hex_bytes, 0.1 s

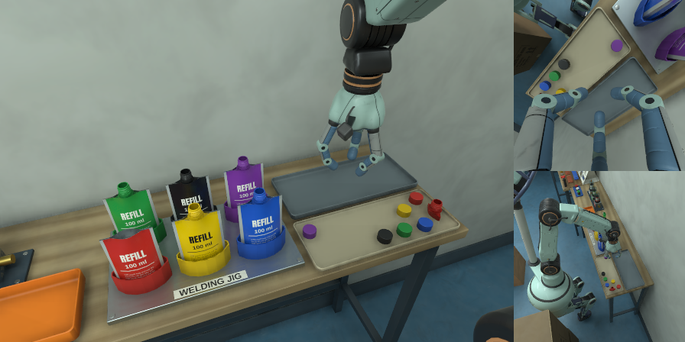R 159 377 513, -1 100 0, -56 0 83, 40, tips 0 -28 146, 24 14 146, -24 14 146. Camera 523, -3 61 79, 100 4 0

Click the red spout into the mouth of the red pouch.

71E73A8588057F8722B7B800800800800800800800800800
